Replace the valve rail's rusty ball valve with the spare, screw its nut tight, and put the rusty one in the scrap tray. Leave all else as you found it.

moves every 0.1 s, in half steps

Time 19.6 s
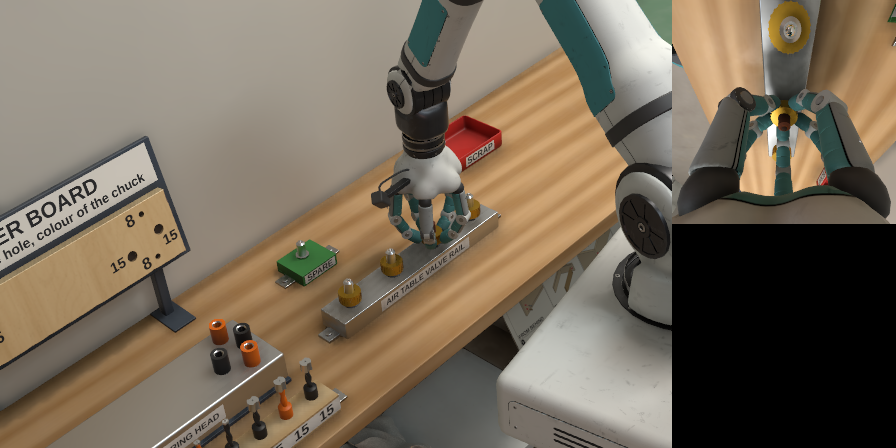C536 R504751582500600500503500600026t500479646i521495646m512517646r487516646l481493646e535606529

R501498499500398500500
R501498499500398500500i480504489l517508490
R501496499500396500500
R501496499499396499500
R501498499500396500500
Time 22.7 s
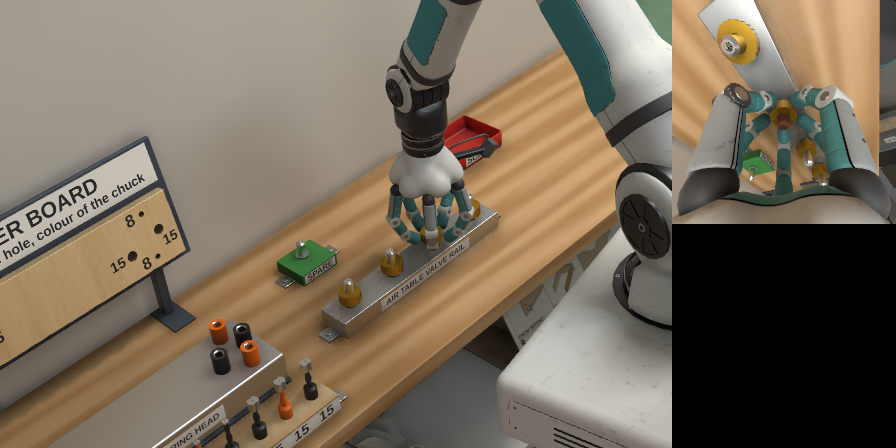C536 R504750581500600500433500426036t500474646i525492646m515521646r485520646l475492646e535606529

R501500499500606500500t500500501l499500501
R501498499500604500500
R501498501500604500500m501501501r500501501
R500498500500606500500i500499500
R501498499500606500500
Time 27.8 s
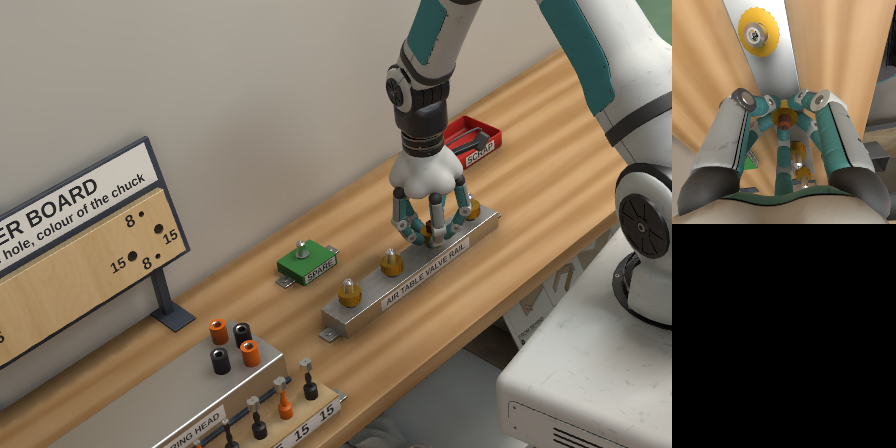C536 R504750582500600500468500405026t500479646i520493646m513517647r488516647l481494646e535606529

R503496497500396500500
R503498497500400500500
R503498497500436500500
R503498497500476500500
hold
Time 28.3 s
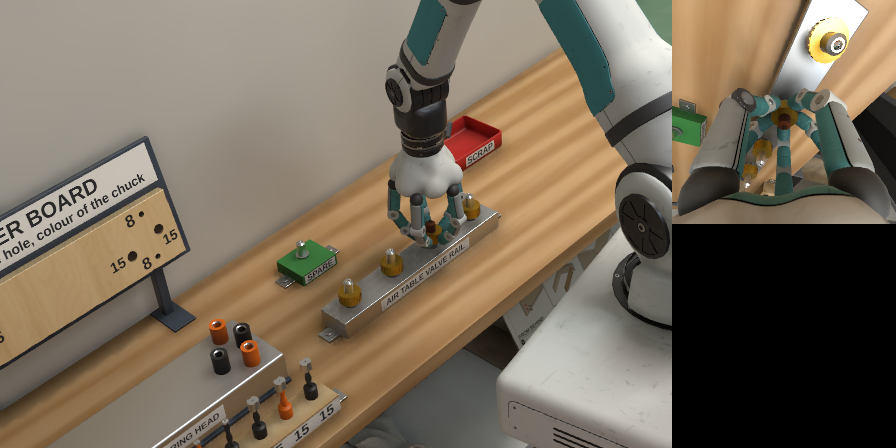C536 R504750582500600500526500404026t500479646i520493646m513517647r488516647l481494646e535606529

hold
Rt500511495i484503492m490486491r512488491l514506492
R501498499500502500500t500504498i494501497m496495497r505495497l505502497
R501498499500504500500t500499500i501500500m500501500r500501500l499500500
R503498500500508500500
R503498500500522500500m500501500r499501500
R501498499500540500500t500500499i500500499l499500500
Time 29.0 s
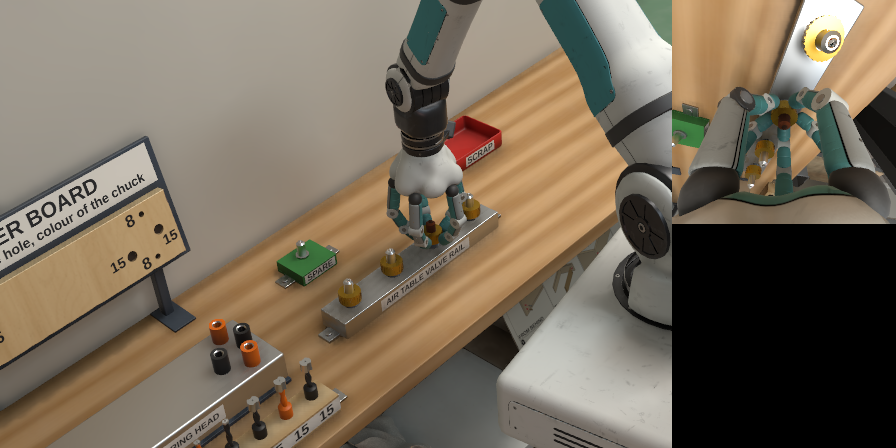C536 R504750582500600500518500402030t500477647i522493647m514518647r487518647l479494646e535606529

R501498499500566500500t500498499i502499499m501502499r499501499l498499499
R501498499500592500500t500496499i505499499m502503499r498503499l497498499
R501498499500602500500t500496500i505499500l497498500
R501498499500604500500t500498500i502500500r498503500
R501498499501606499500i500500501
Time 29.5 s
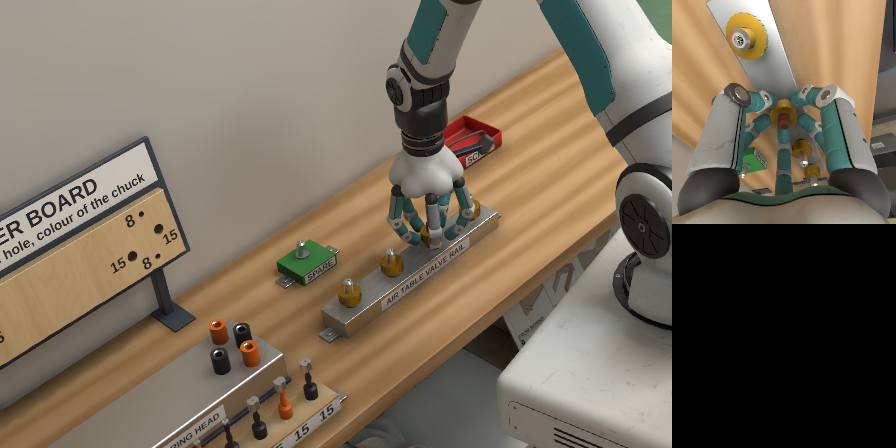C536 R504750581500600500440500420037t500473646i526492646m516521646r485521646l475492646e535606529

R503498500501606499500t500500501
R501498499500604500500
R501500499500604500500
R501500499500604500500
R501498499501604501500
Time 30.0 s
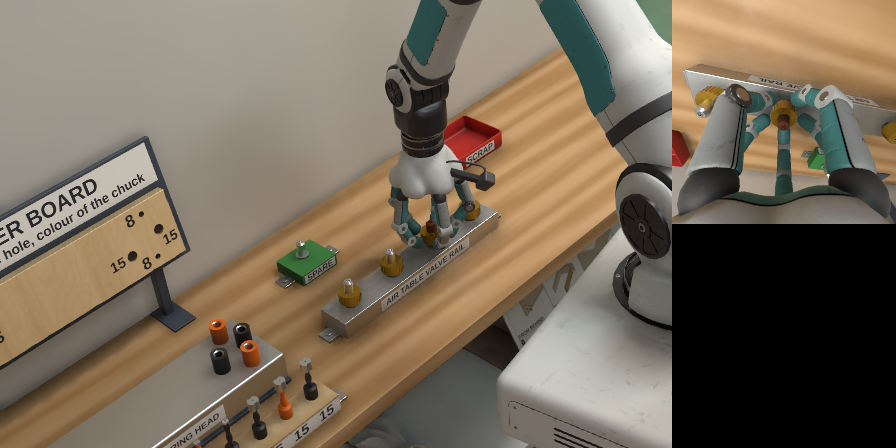C536 R504750581500600500400500506038t500473647i526492647m516522646r484522646l475492646e535606529

R501498499501606501500
R501498499500606500500
R501498499500604500500
R501498501500604500500
R503498500500604500500
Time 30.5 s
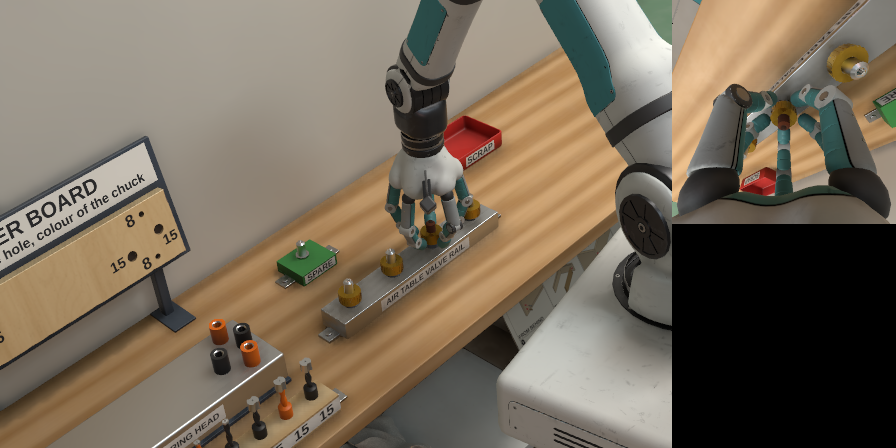C536 R504750581500600500443500582038t500473647i526492647m516522646r484522646l475492646e535606528

R501498499500604500500
R501498499500606500500
R501498499501606501500
R501498499501604501500
R501498499500604500500
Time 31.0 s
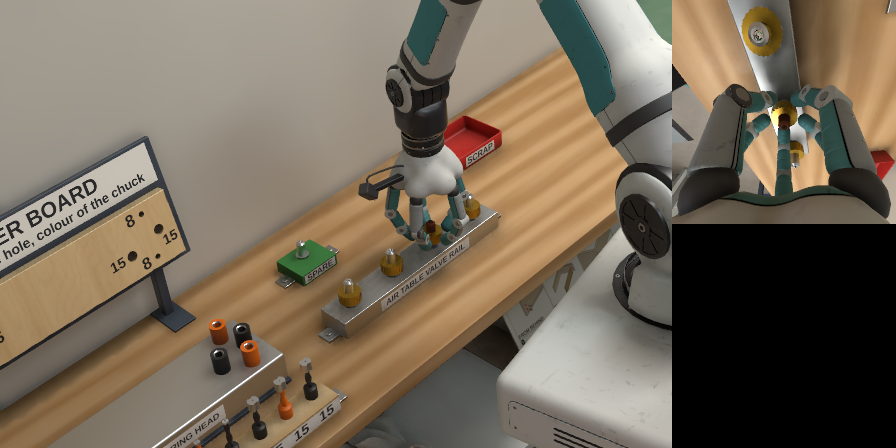C536 R504750581500600500546500589038t500473647i526492647m516522646r484522646l475492646e535606528

R501498499500604500500
R501500499500604500500
R501498499500600500500
R501498499500566500500
R501498499501524501500
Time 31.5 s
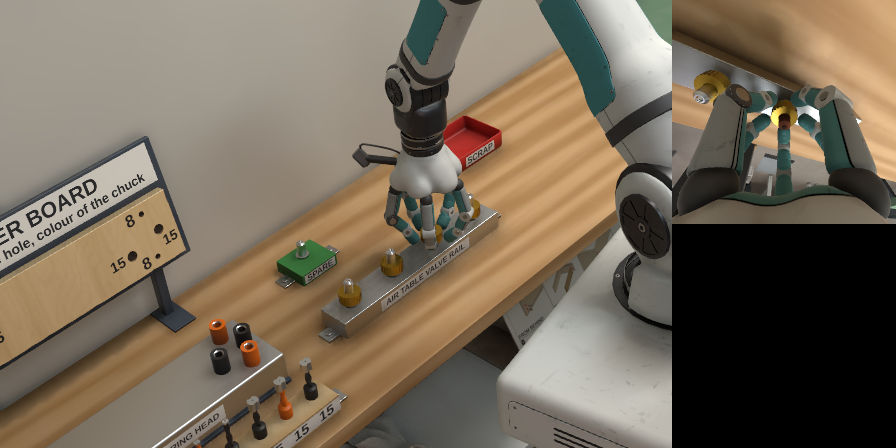C536 R504750581500600500598500522038t500473647i526492647m516522646r484522646l475492646e535606528

hold
R503498500500500500500
hold
Rt500502500i499500500m499499500r501499500l501500500
Rt500506500i495501500m497497500r503497500l504501500
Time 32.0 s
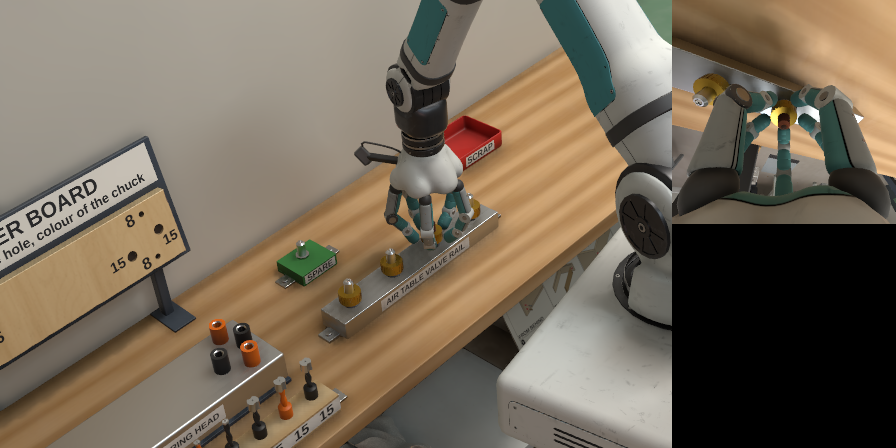C536 R504750582500600500598500520038t500474647i525492647m516522646r484522646l475492646e535606528

R501498499500498500500r503496500
Rt500506500i495502500m497496500r503496500l504501500
R501498499500498500500t500500499i495502500m497496500r503496500l504501500
R501500499500496500500i499500500m497496500r503496500l504502500
R501500499500490500500t500505498i496501498m498497498r502497498l503501498
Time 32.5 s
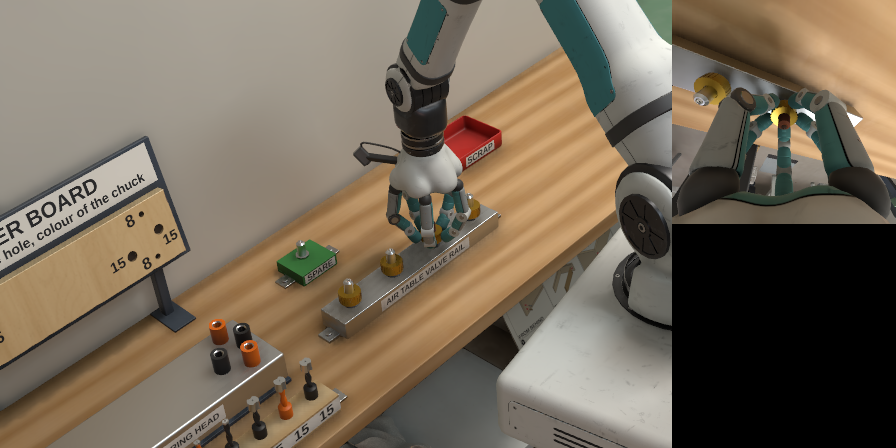C536 R504750582500600500598500522029t500477647i521493648m513518647r487518647l479493647e535606528

R501500499500474500500t500512495i488504493m494491494r506491494l510503494
R501500499500452500500t500516493i481506489m490485490r511486490l516506490
R501498499500428500500t500516492i480506488m489484489r512485489l518507489
R501498499500408500500t500511495i485503493m493488493r509490493l512505494
R503498500500400500500t500512494i484503492m492487492r510488492l513505493
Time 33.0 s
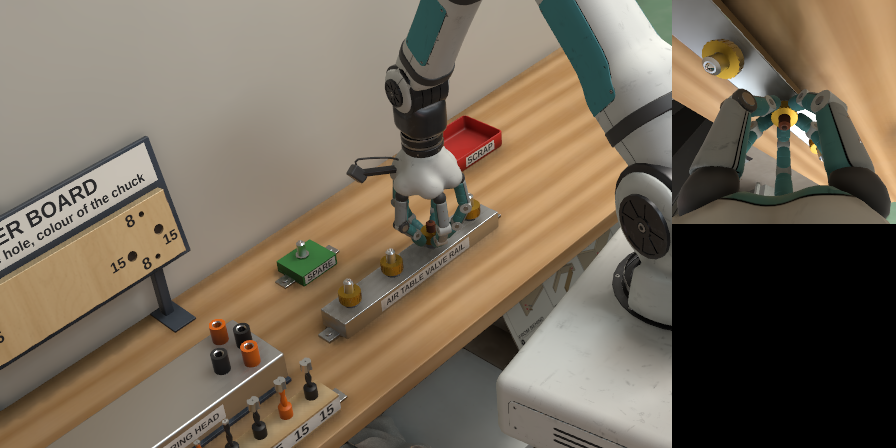C536 R504750581500600500579500561026t500480646i520495646m512518646r487517646l481493645e535606528

R503498500499398501500t500514493i482503490m491485490r512487490l515506491
R501498499499396501500i480504489m490484489r513485489l517506490
R501498499500396500500t500515493
R501498499500396500500r513486490
R501498499500396500500
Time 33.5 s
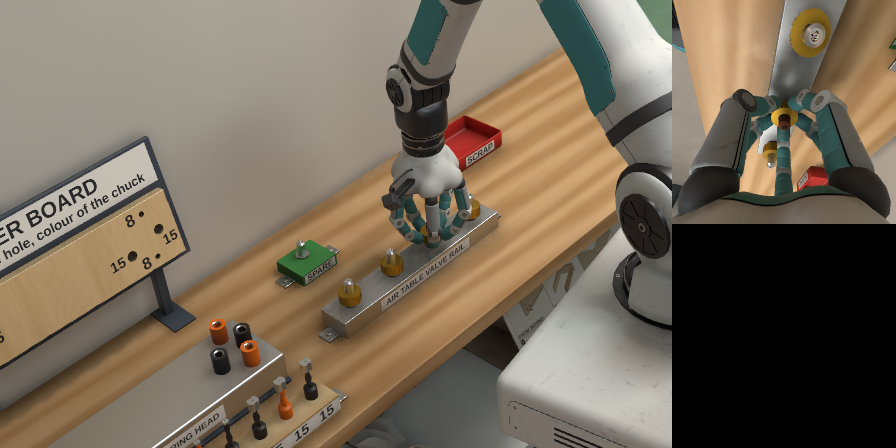C536 R504750581500600500493500600026t500480647i520494646m512518646r487517646l481493645e535606529

R500498500500398500500
R500498500500398500500
R501498499501396501500
R501498499501396501500
R501498499500398500500i480503489
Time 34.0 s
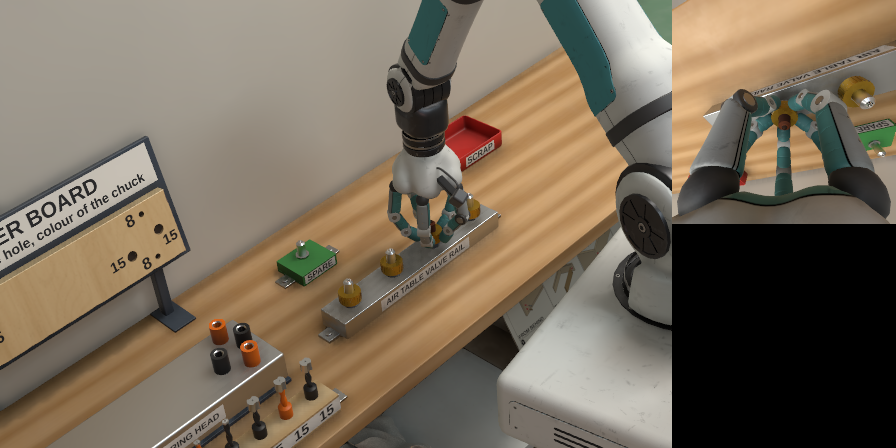C536 R504750582500600500414500550026t500480647i520494646m512518646r487517646l481493645e535606528

R500498497500398500500
R500498497500396500500
R501498499500396500500
R501498499500396500500t500515492i480503489m490484490r514486489l516507491
R500498497500396500500
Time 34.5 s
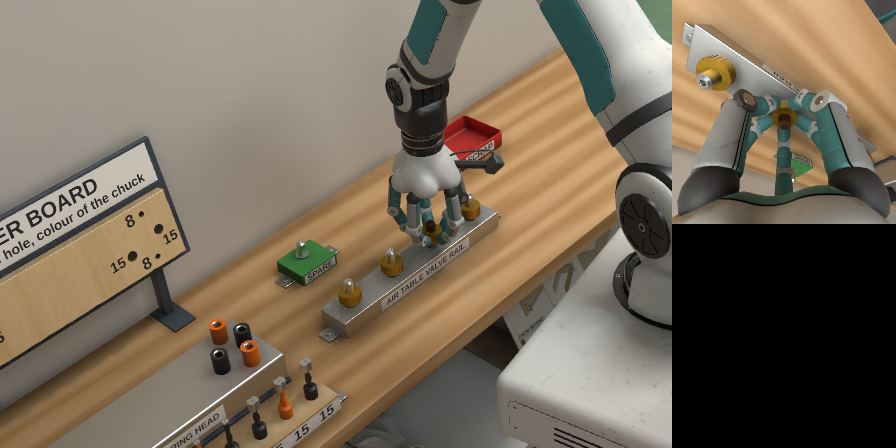C536 R504750582500600500415500448026t500480647i520494646m512517646r487517646l481494645e535606528

R500496497500398500500
R501496499500398500500
R503496497499396501500m488485490r512486490l516504491
R501494499499396501500
R501494499500400500500i481506489m486486490r510485490l517502491
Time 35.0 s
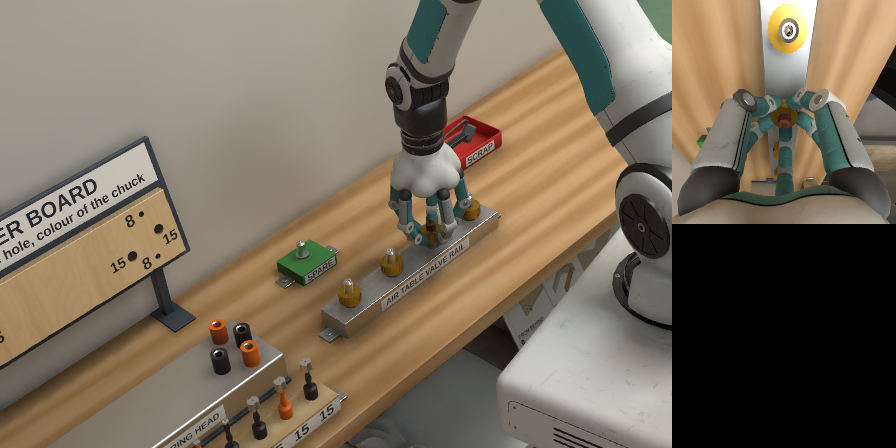C536 R504749582500600500496500400026t500480647i519492646m514516646r489518646l480495645e535606528

R503496497501432501500
R501496499501474501500
R501498499500496500500
R501498499
hold
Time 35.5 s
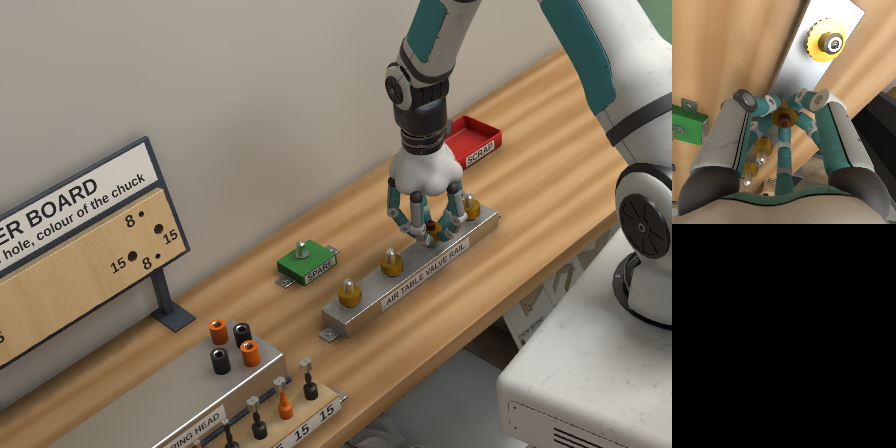C536 R504749582500600500526500403026t500479647i520493646m513517646r488517646l481494645e535605528

R501488499
R501474499
R500454500i481506489r511485490l517502491
R499440504
R485448519i483507490m485487490
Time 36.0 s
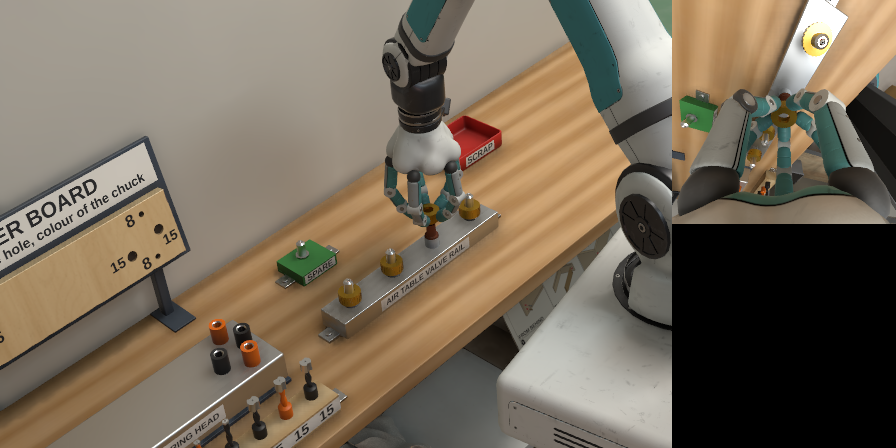C536 R504739582500600500525500403026t500480647i518493646m514516646r487518646l480493646e538601524

R471468536
R452488560500502500500i484507491r513484489l518507490
R438498578
R440516576
R451534564t500513493m485487489l518508490
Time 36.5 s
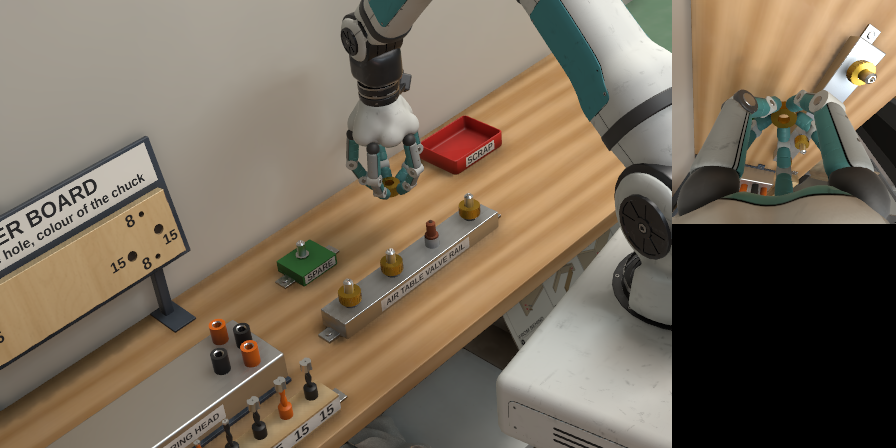C536 R490738598500600500525500403026t500481646i518494645m513517646r486518646l480491646e532610531

R467560544
R482582522501502501500i485506491m484487489l518509489
R493582507
R499566501
R501542499m484488489l518510489
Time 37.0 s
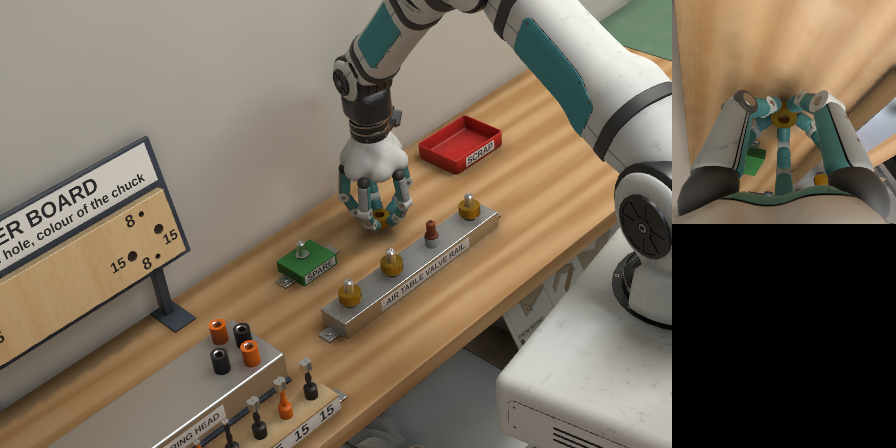C536 R485758605500600500524500403026t500481646i518494645m513517646r486518647l480492646e526627540

R503522497
R501508499
hold
hold
R501498499t500511494i486505492r515483488l517511489
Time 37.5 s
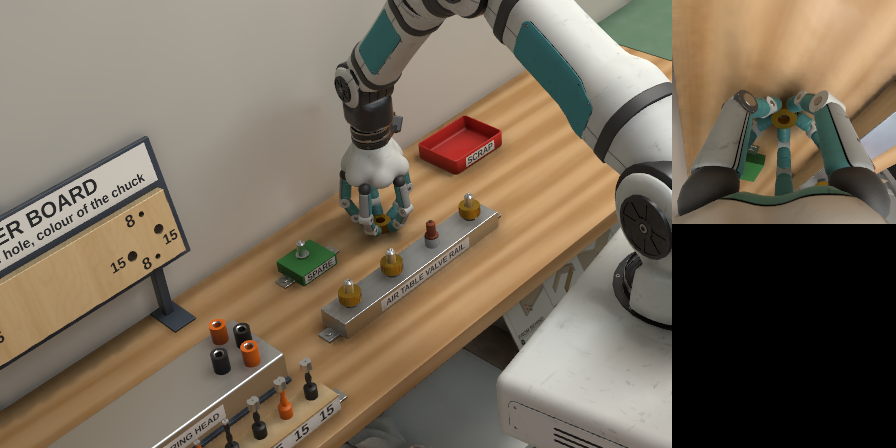C536 R485760605500600500524500403026t500482646i518494645m513517646r486519647l480492646e525629541

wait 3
R501498499
hold
Ri487505493m483488489r514482487l517511489
hold
Rt500508496i490504495m488488492r512485490l514508492
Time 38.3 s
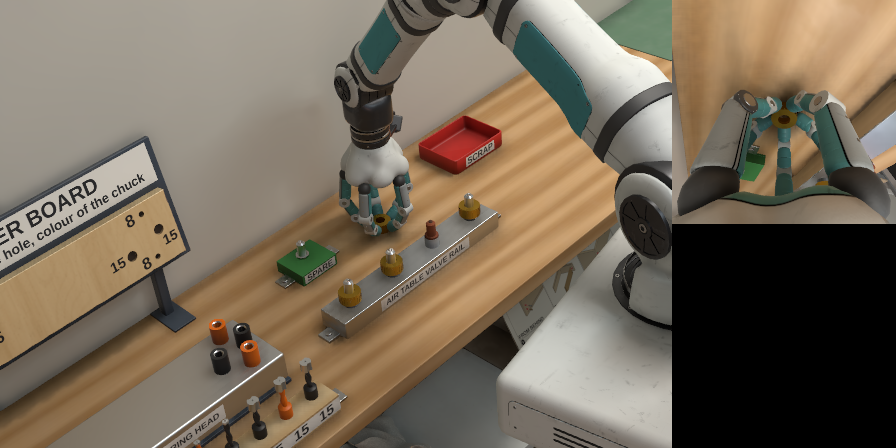C536 R485760605500600500524500403026t500482646i518494645m513518646r486519647l480493646e525628541

R501500499500498500500t500503499i496501498m494496497r505494497l506504497
R503502497t500499500i500500499m500501500r500500501l499500500
R503502497500498500500i501500500r500501500
Rm500501500r500501500
Rt500500499i501500500m500501500l499500500
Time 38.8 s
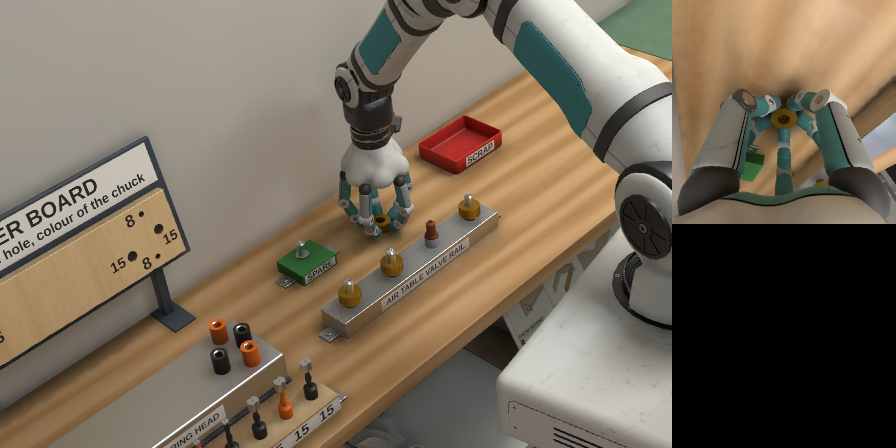C536 R485760605500600500525500403030t500480646i519493646m514519646r485520647l478492646e525629541

R503498497t500498500i502499500m501502500r499502500l498500500
R503484497500502500500t500492500i507498500m503505500r496505499l494499500
R501464499500504500500t500491500m503505500l494499500
R503434497500504500500t500494500i505498501m502503500r498502500l496499500
R507412490i503499501l499500500
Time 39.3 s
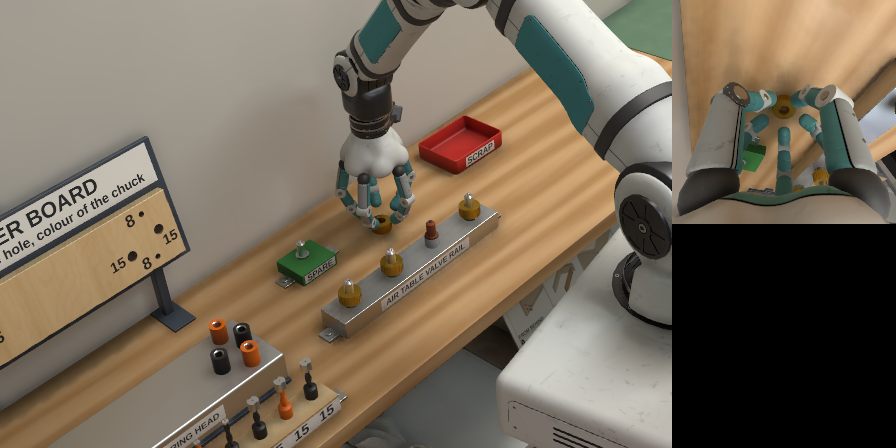C536 R486753605500600500523500403043t500471646i525492646m517523646r482525646l472491646e527624539

R522414474500502500500r501498500
R537430455
R553456435
R565480419500502500500
R562494422
